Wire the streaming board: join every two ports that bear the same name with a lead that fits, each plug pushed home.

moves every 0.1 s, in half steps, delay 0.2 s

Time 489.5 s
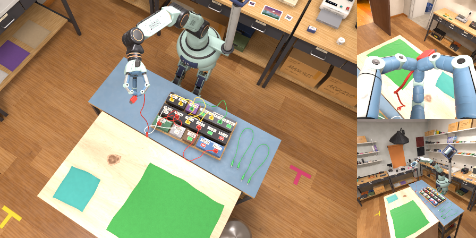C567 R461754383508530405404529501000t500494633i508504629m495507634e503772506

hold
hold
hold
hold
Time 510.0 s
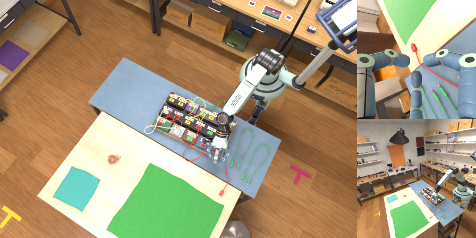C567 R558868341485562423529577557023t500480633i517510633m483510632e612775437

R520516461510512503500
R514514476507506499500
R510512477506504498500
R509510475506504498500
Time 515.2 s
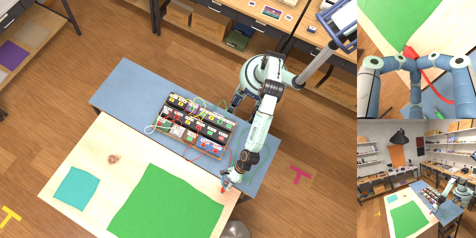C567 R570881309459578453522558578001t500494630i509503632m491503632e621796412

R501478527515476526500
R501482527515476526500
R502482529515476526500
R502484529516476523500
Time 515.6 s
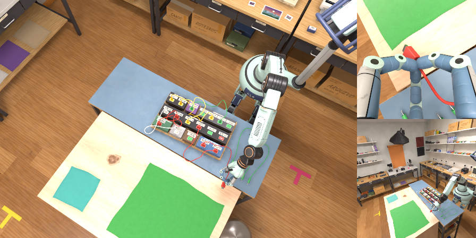C567 R570876315452574453496551586001t500494631i509504633m491504633e623789416

R501484530516476523500
R499486531516476523500
R499486531516476523500
R501488530516476523500
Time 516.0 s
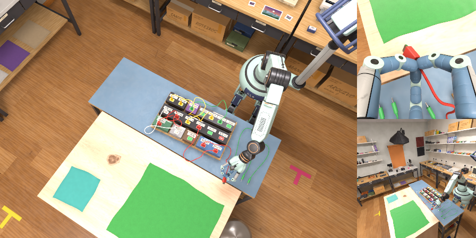C567 R570872321447570452471538588001t500494631i509504633m491504633e625783421

R501488530516476523500
R501488530516476523500
R500488533517474522500
R500490533517474522500
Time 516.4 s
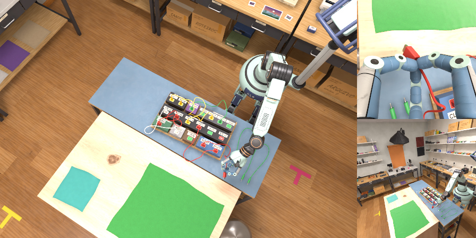C567 R570869328444566450450521584001t500494631i509504633m491504633e626778426

R500492533517474522500
R502490532516474520500
R500490533516474520500
R499492534516474520500
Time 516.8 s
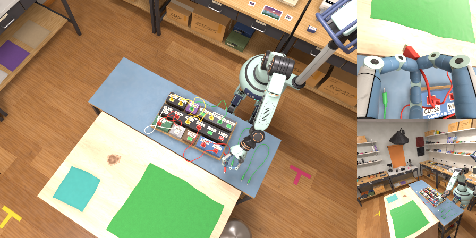C567 R570867335443563447433501574001t500494631i509504633m491504633e627773431

R499494534517474522500
R500496533516474520500
R500494533516474520500
R500494536516472520500
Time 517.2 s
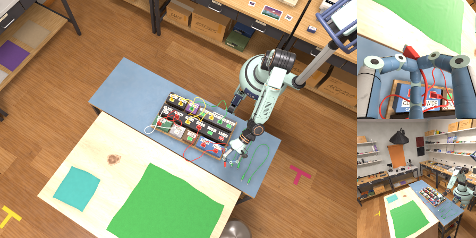C567 R570865342444560443421481558001t500494631i509504633m491504633e627769437

R500496536516472520500
R500496536516474520500
R500498536518474519500
R500498536518474519500
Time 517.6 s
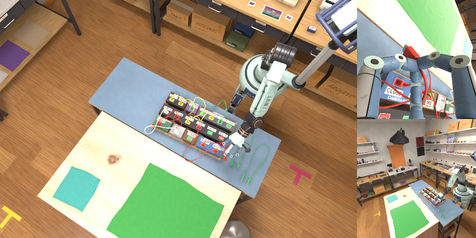C567 R570864349446558439416462538001t500494631i509504633m491504633e627765443

R500500536518472519500
R500500536518472519500
R498502537518474519500
R499502534518474519500
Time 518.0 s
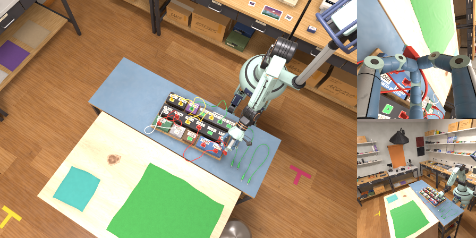C567 R570863357450559436417446515001t500494631i509504633m491504633e628763448

R500504536518472519500
R500506536519472518500
R500506536519474518500
R499510534519474518500
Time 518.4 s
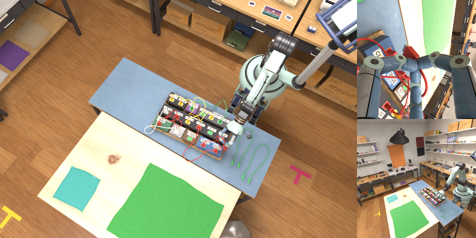C567 R570864365455560434426433490001t500494631i509504633m491504633e628760453

R500512533518472516500
R500514533520472515500
R500518533521472517500
R501526530521472517500
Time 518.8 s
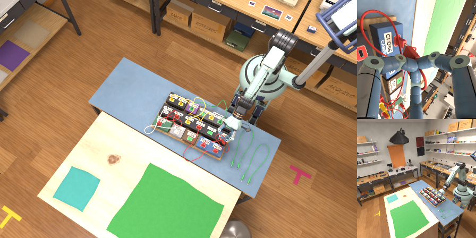C567 R571866372460563434440427467001t500494631i509504633m491504633e628759456

R499534528521472514500
R499538521519478508500
R498538514514488502500
R501530507509494498500
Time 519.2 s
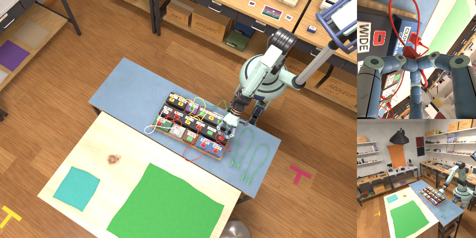C567 R571872379465569436458428445001t500494631i509504633m491504633e626759457

hold
R500504500
hold
hold
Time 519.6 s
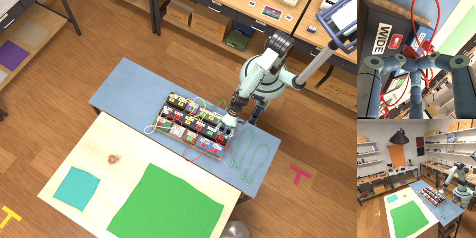C567 R571878381469573439463432437001t500494631i509504633m491504633e624761454

hold
R504502502503502500500
R507504505506504498500
R509504505507504499500
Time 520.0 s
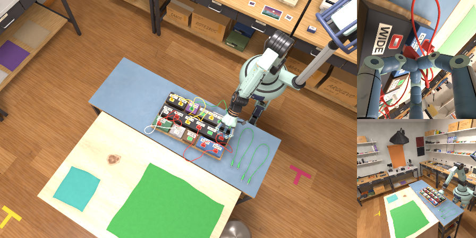C567 R571878381469573440462432437001t500494631i509504633m491504633e623761454

R509504505507504499500
R507506505506504498500
R501508502
R499510498
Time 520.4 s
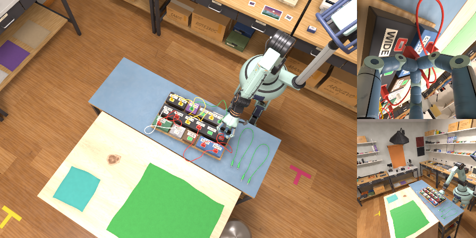C567 R573879382468577444460436435001t500494631i509504633m491504633e625761454

R496510498
R496508498
R496506498
R497506500
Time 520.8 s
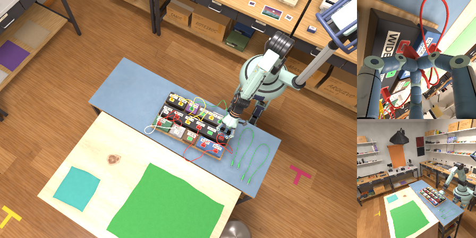C567 R572881382468577445459436435001t500494631i509504633m491504633e624761453

R498508501
R501512502
R503516500
R503520500
